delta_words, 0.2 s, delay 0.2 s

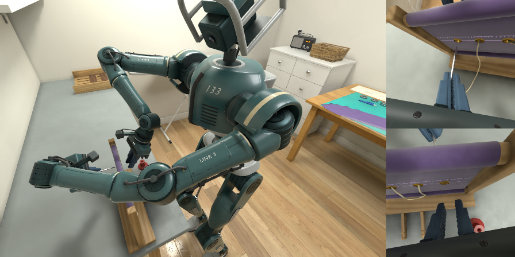R -239 568 509, -45 88 -18, -57 -12 81, 17. L -335 541 437, 13 75 64, 39 56 -73, 2. Base. Camera 685, 2 60 80, 100 -3 0

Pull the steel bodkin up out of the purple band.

R left 7 up 2 near 5 close 3 L right 7 down 2 away 5 close 2 B500500500
